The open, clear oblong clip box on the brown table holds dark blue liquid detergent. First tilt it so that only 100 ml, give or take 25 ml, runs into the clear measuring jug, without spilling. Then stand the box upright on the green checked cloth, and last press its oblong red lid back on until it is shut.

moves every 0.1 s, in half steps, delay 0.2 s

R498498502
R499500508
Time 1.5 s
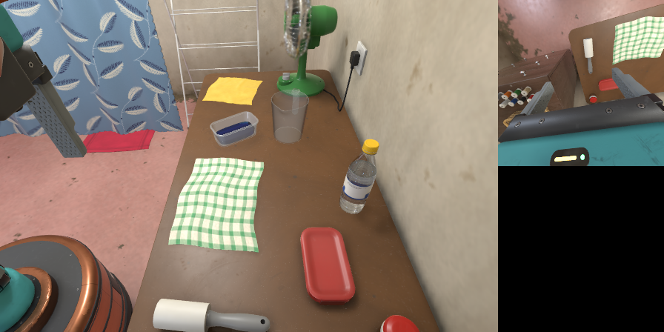C544 R456541282500600500503500600110

R500506516500498498500
R501516536501496496500
R501528559499494494500
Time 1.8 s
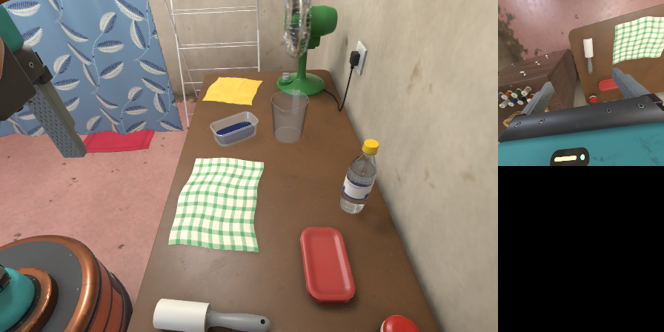C544 R456541282500600500503500600110

R503542585499492492500
R507554604499490492500
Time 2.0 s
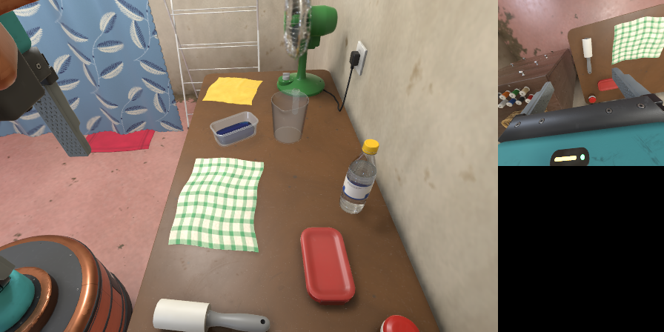C544 R456542284501600500502500600110

R506562618501488490500
R507564625501488490500
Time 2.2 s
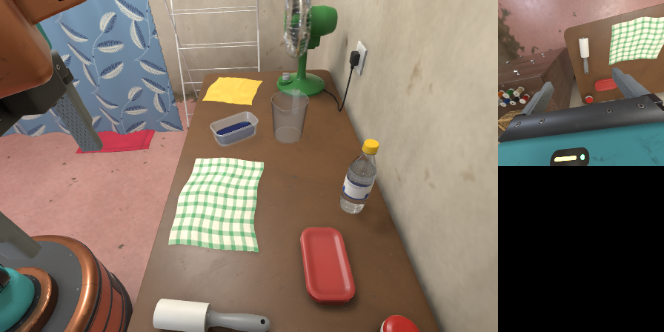C544 R456545290503600500500500600110

R507566626502488488500
R507566628502488488500
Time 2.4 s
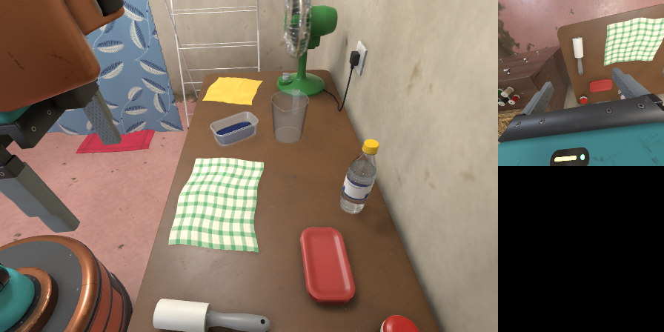C544 R457551299505600500497501600110

R507566628502488488500
R507566628502488488500
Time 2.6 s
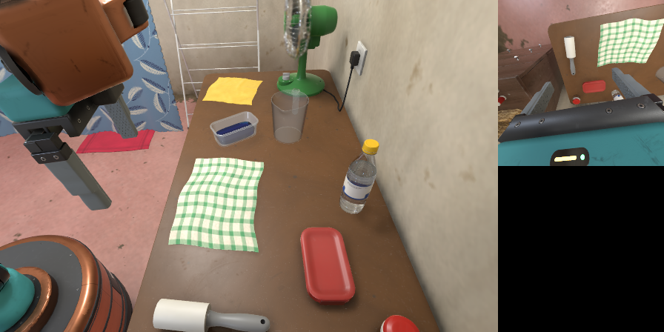C544 R458556309508600500493501600110

R509566627504486488500
R509566627504486488500
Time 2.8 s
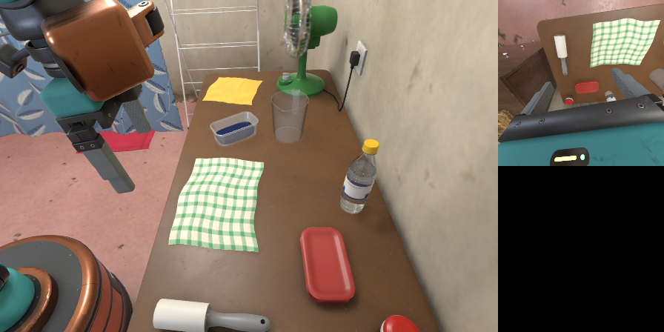C544 R459562320511599500490501599110

R509566627504486488500
R507566626504488488500
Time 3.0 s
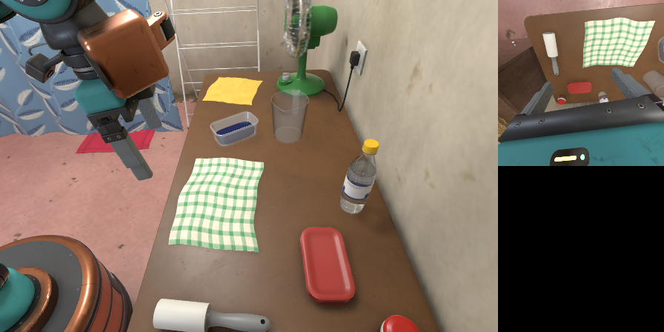C544 R459567330514599501486501599110

R507566628504488488500
R507566626504488488500
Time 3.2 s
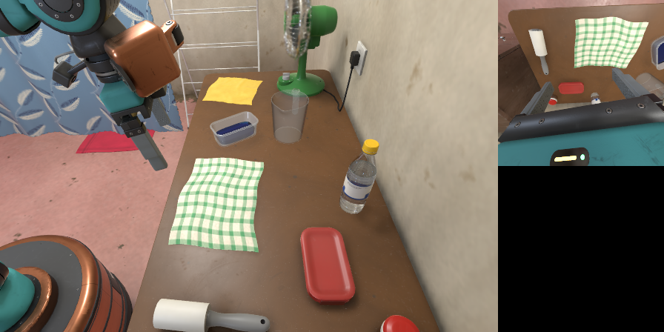C544 R460573340517599502482501598110

R509566629504488488500
R509568627504486488500
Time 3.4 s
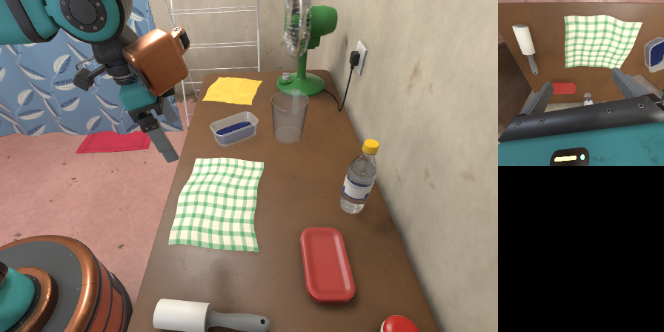C544 R461578351520598503479501598110

R509568627506486489500
R509566627505486491500
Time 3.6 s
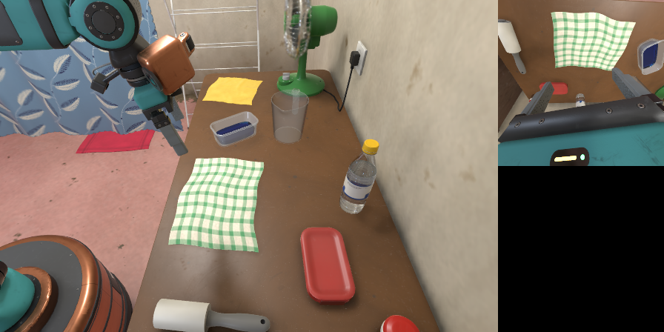C544 R462584361523597505476501597110

R507566626505488491500
R507566626505488491500
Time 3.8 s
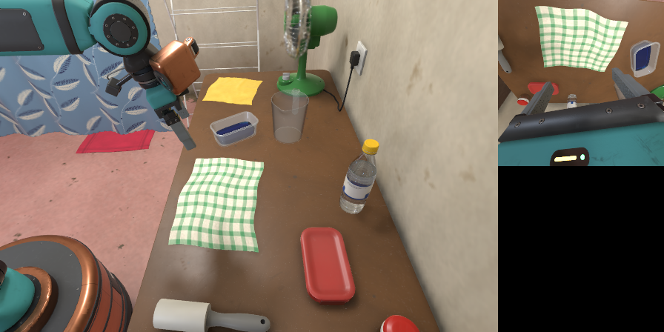C544 R463590372525597506472501596110

R507566626506488489500
R509566627506488489500
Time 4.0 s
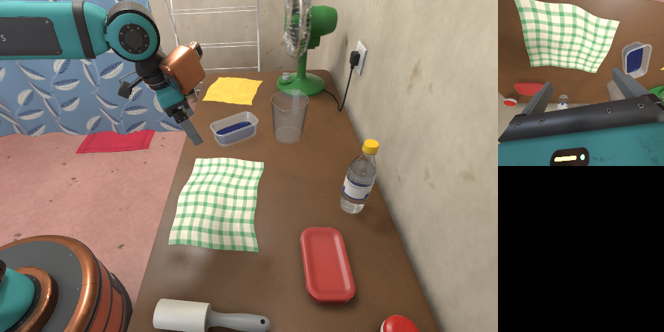C544 R463595382527596508469500595110

R509566629506486489500
R509566629506486489500
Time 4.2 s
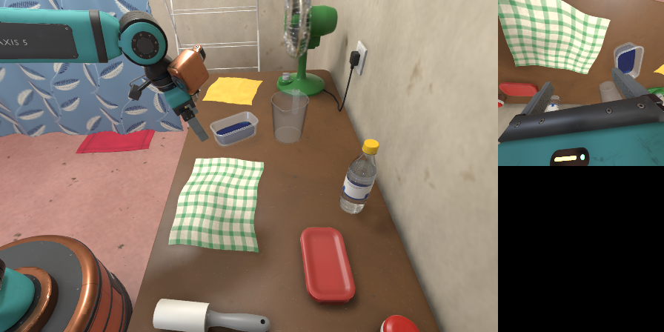C544 R464601392530595510466500594110

R507564626506486489500
R507564626505488491500
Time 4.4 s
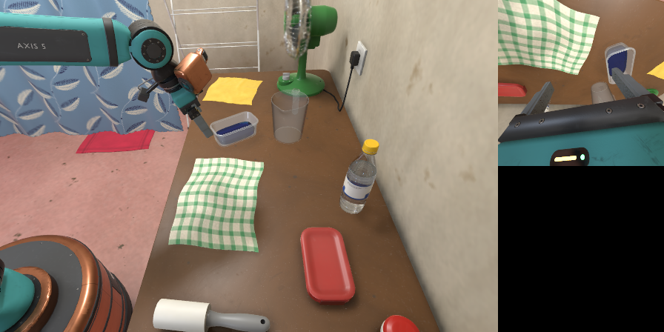C544 R465607403532594513462500593110

R506560618505488491500
R508556608505490493500
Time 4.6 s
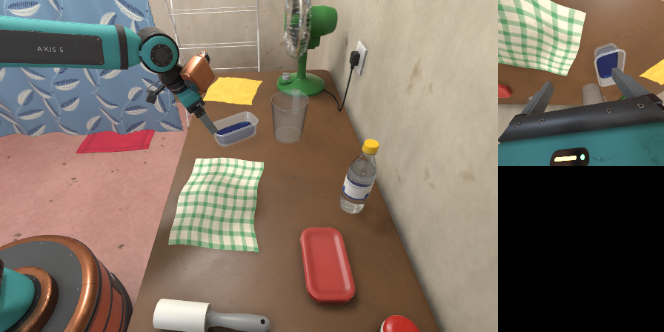C544 R466612413534593515459501591110

R506542584505490493500
R503530561
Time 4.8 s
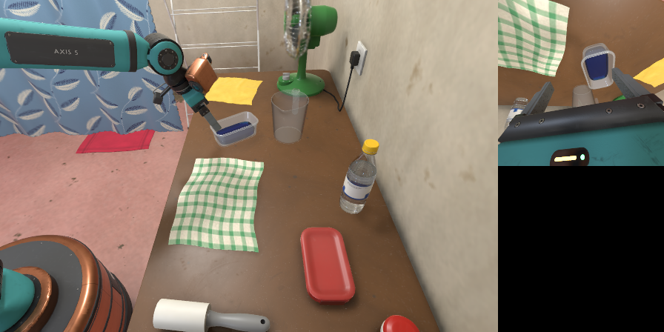C544 R466618423536592517456501590110

R501516535
R499506518502498498500
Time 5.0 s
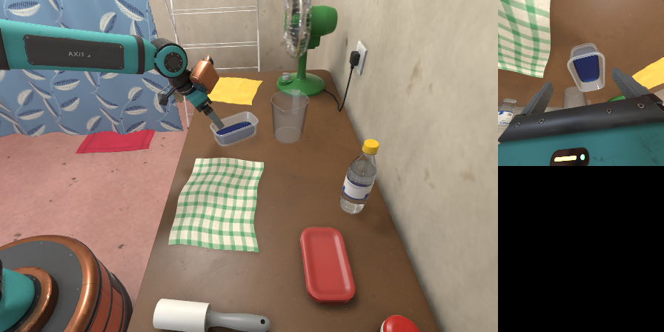C544 R467622431537591519454501589110

hold
R500496500
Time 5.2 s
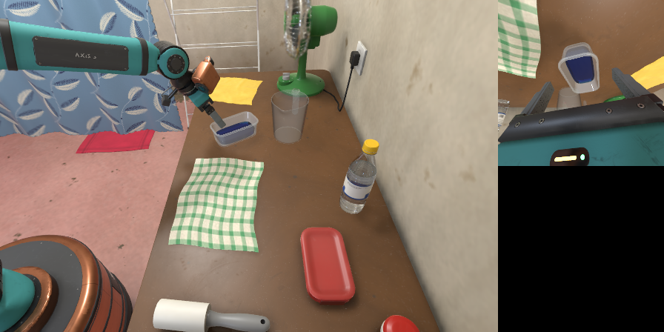C544 R467624435538590520452500588110

hold
hold
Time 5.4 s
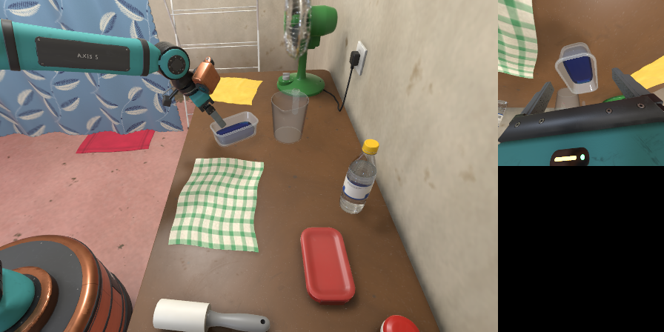C544 R467624436538590521452500588110

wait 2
R496496497
R497494495
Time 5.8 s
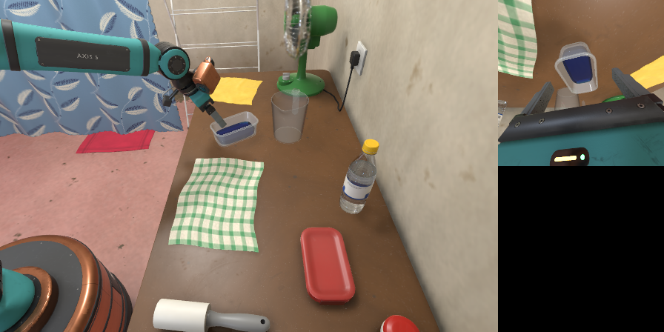C544 R467624436538590521452500588110

hold
hold
hold
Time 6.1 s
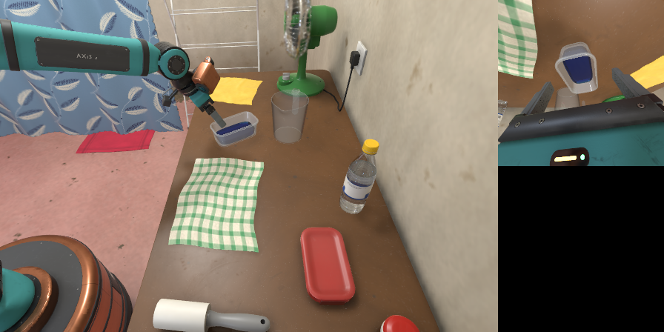C544 R467624436538590521452500588110

hold
R506504501
R518512503
R537530510500502498500
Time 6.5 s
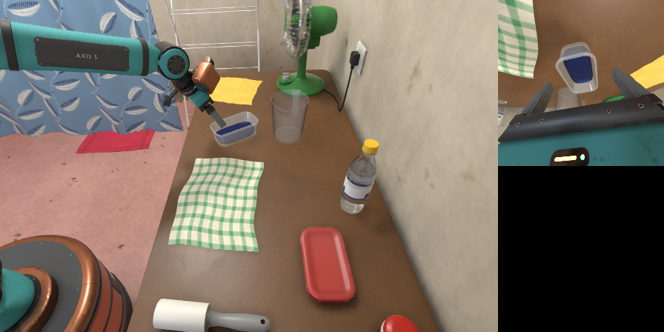C544 R467624436538590521452500588110

R552546514
R561562521
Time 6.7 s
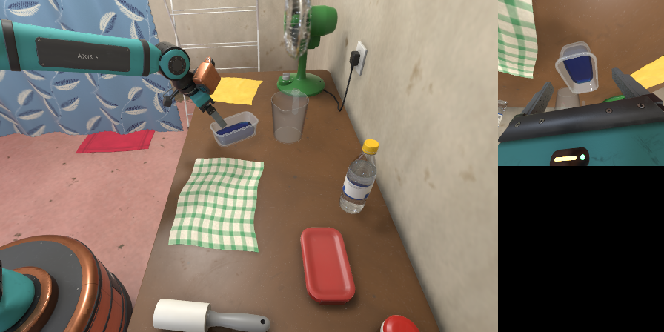C544 R468625436538590521452500588110

R563570526
R557568527
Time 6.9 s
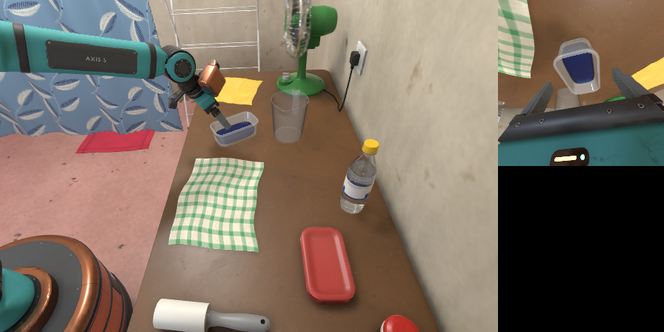C544 R472628437539590521452500588110

R549558526
R535544520
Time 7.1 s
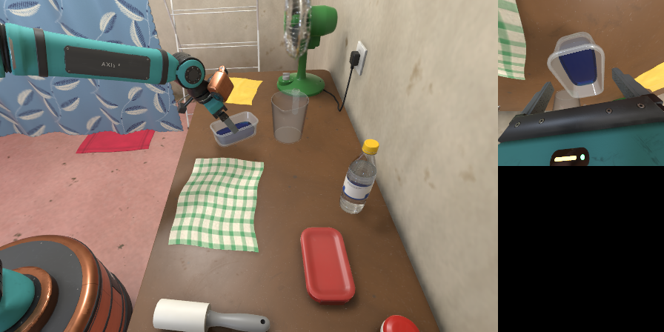C544 R477634439539590521453500588110

R524530514
R513514506
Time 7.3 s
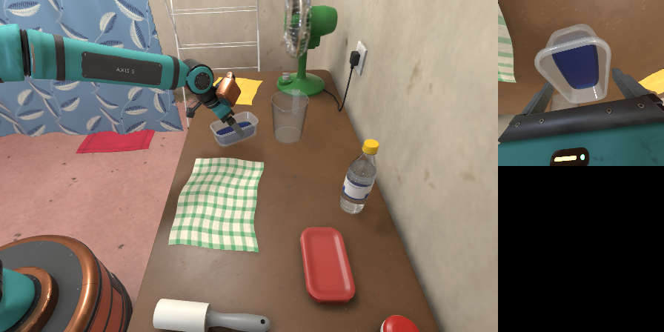C544 R482640442539590521453500588110

hold
hold
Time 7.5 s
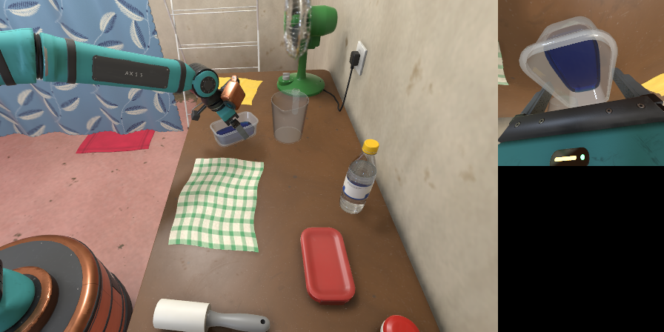C544 R484643443539590521453500588110

R498498498502500500460
R498498500502500500460
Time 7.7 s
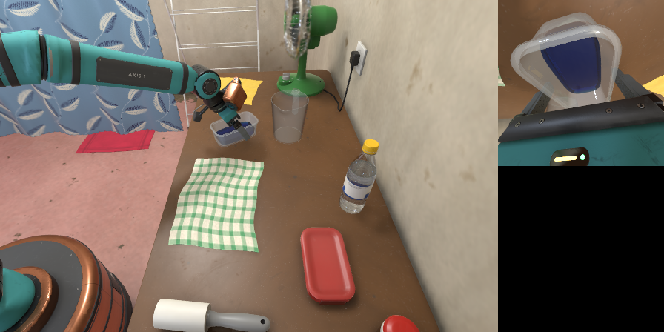C544 R485644443539590521453500588110

R498498500500500500460
R498498500500500500490
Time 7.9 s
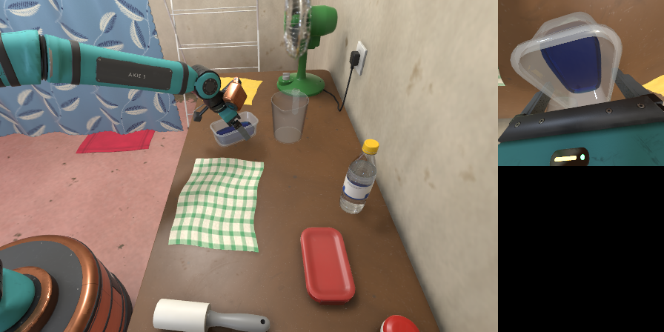C544 R485644443539590521453500588101

R498496500500500500490
R498498498500500500490
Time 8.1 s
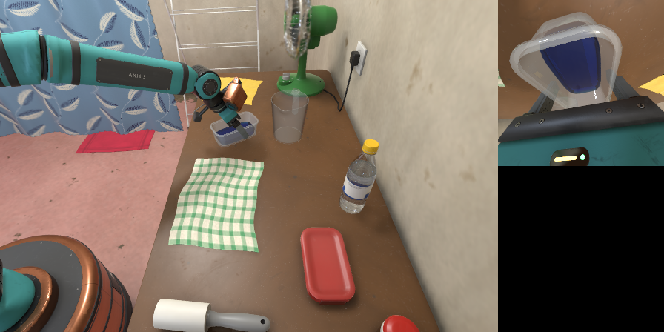C544 R485644443539590521453500588090

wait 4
R498488498
R500476498
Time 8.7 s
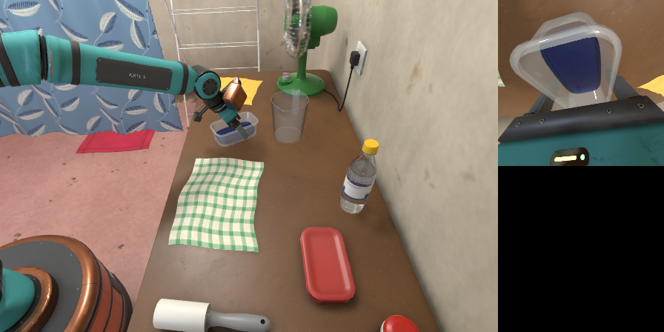C544 R485644444539590521453500588090

R500454500500502500500
R500428500
R504400499500508500500
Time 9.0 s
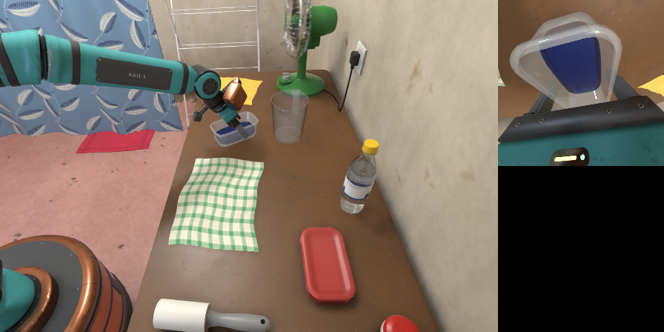C544 R485643443539590521453500588090

R510378500500514500500
R520366499500524500500
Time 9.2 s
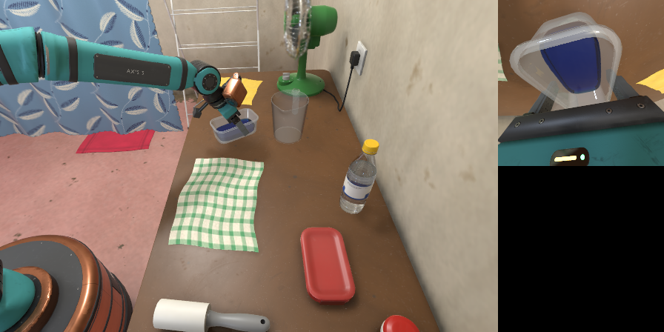C544 R485639444539590521453500588090

R528362500500534500500
R535374499500540498500
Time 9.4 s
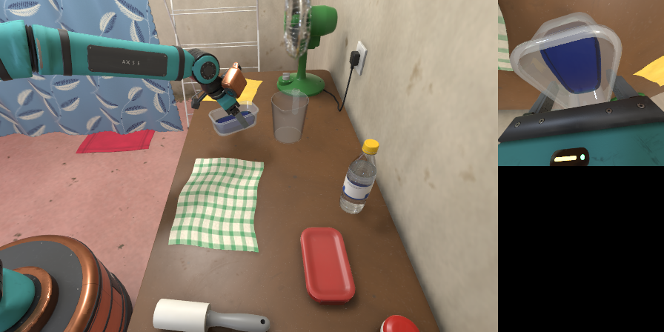C544 R486630444539590519456500590090

R536392499500542498500
R532424501500540498500
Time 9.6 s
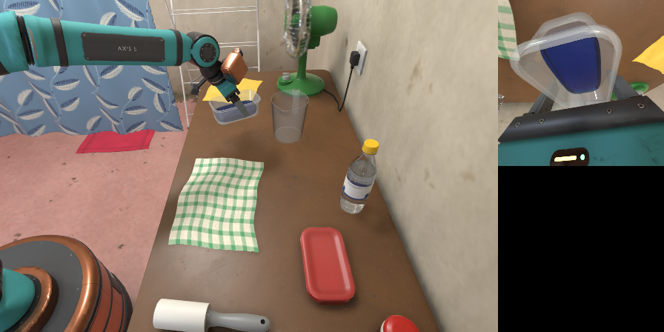C544 R488619444541590516463500593090

R528452500500534500500
R520474499500524500500
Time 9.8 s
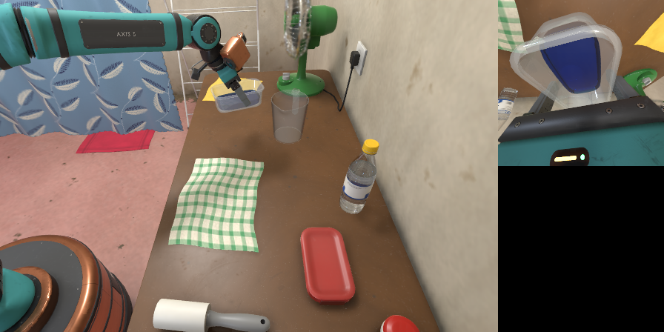C544 R491610444543590511475500597090

R512486498500516500500
hold
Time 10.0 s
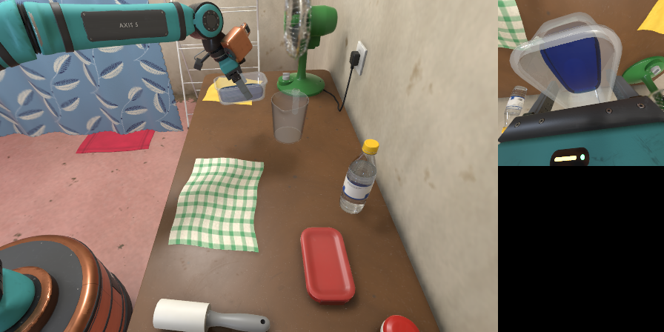C544 R494605444544590507485500599090

R500494498500504498500
hold
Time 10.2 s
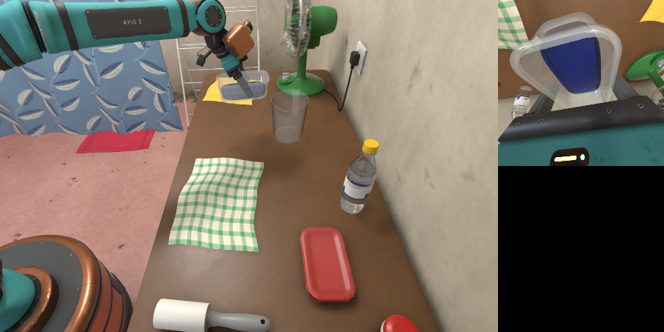C544 R496604444544590504491500600090

R498494498
hold
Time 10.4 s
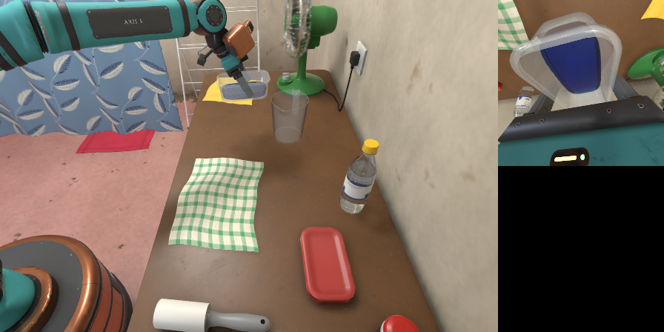C544 R496604444544590503492500600090

hold
R504494499
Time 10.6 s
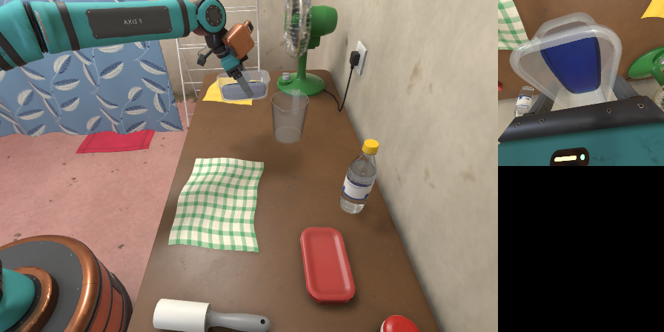C544 R496604444544590503492500600090

R514494500
R526494500502500502500
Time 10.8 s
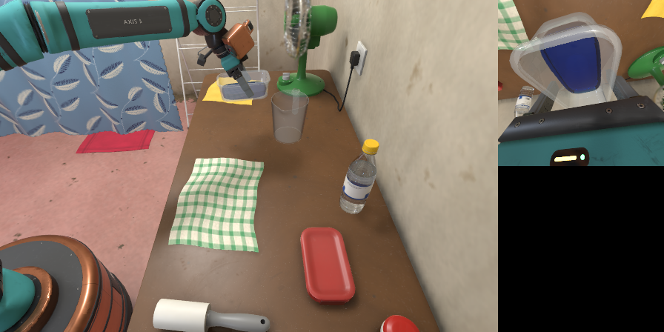C544 R496604444544590503492500600090

R538494502501500504500
R546492501505500509500
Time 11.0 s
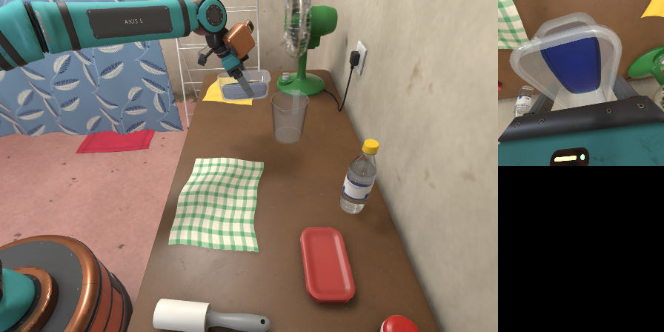C544 R497604444544590503492500600090

R552490504506500515500
R552486504507500519500
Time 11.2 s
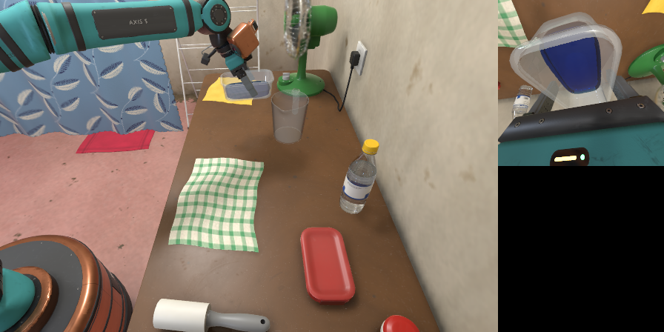C544 R500604444544590504492500600090

R546484505509500524500
R536482503510500526500
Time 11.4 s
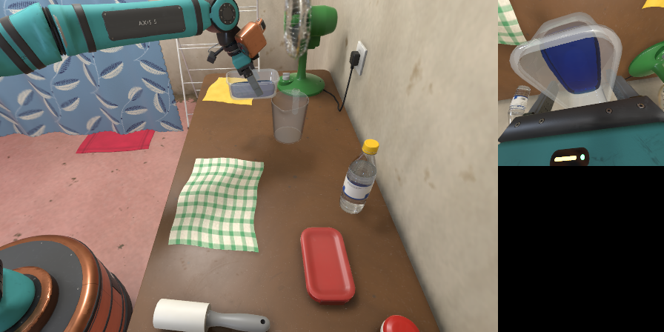C544 R504603445540591505492498600090

R524482504510500528500
R512482502510500528500
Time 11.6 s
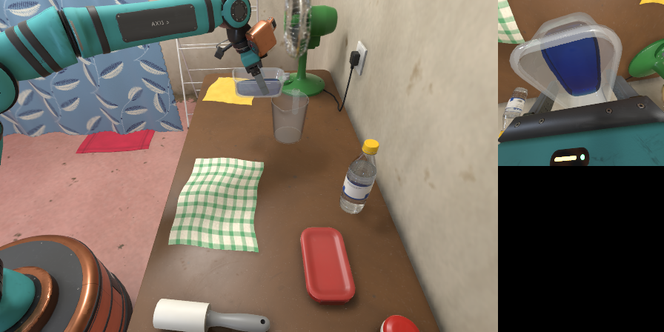C544 R508603445534594507493496600090

R504484501510500526500
R496484499511500524500
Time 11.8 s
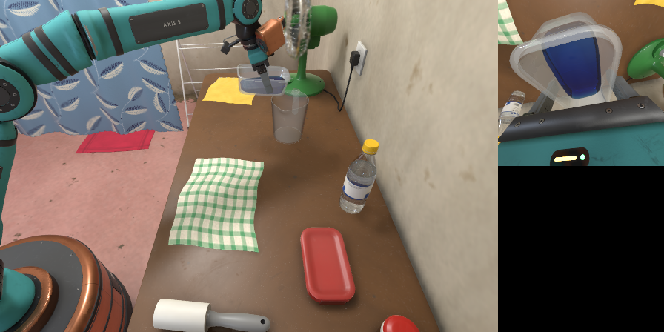C544 R511602446527596509493492599090

R494486499509500520500
R496488497507500517500
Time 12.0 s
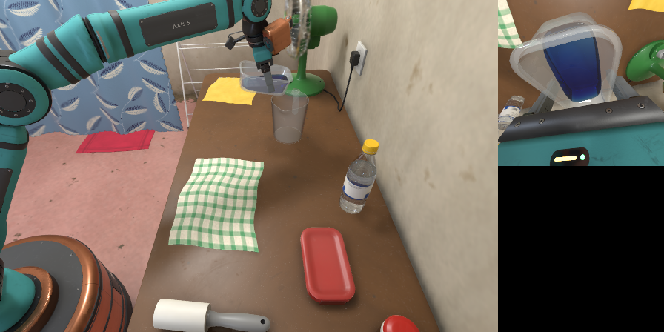C544 R512601446519597512494489599090

R498492498504500513500
R498492498503500509500
